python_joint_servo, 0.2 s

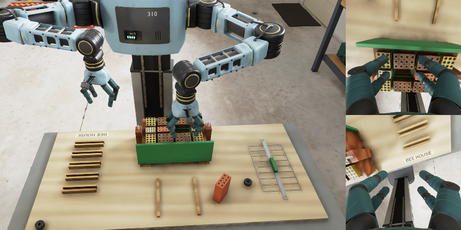R joints 101 51 -97 133 -85 86 4, 340 -136 1043, 0 1 -100, -22 -98 -1, 59, tips 19 -38 131, 19 38 131, -19 37 131, -19 -37 131. L joints 91 47 -96 111 -92 84 -18, 444 158 999, 2 0 -100, 14 -99 0, 55, tips 19 35 131, 19 -36 131, -19 -36 131, -19 36 131. Torso joints 761. Base. Camera 1120 138 1681, -74 -2 -67, -3 100 0
right.servo_j([1.758, 0.898, -1.698, 2.324, -1.478, 1.500, 0.066])
right.gripper.move(0.059)
right.move_thumb(0.019, -0.038, 0.131)
right.move_index(0.019, 0.038, 0.131)
right.move_middle(-0.019, 0.037, 0.131)
right.move_ring(-0.019, -0.037, 0.131)
left.servo_j([1.589, 0.819, -1.679, 1.933, -1.611, 1.469, -0.315])
left.gripper.move(0.055)
left.move_thumb(0.019, 0.035, 0.131)
left.move_index(0.019, -0.036, 0.131)
left.move_middle(-0.019, -0.036, 0.131)
left.move_ring(-0.019, 0.036, 0.131)
torso.move(0.761)
base.move(0.000, 0.000, 0.000)

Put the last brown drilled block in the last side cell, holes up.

right.servo_j([1.757, 0.896, -1.698, 2.321, -1.478, 1.500, 0.065])
right.gripper.move(0.060)
right.move_thumb(0.019, -0.037, 0.131)
right.move_middle(-0.019, 0.038, 0.131)
right.move_ring(-0.019, -0.038, 0.131)
left.servo_j([1.613, 0.818, -1.648, 1.804, -1.572, 1.515, -0.041])
left.gripper.move(0.059)
left.move_thumb(0.019, 0.037, 0.131)
left.move_index(0.019, -0.038, 0.131)
left.move_middle(-0.019, -0.038, 0.131)
left.move_ring(-0.019, 0.038, 0.131)
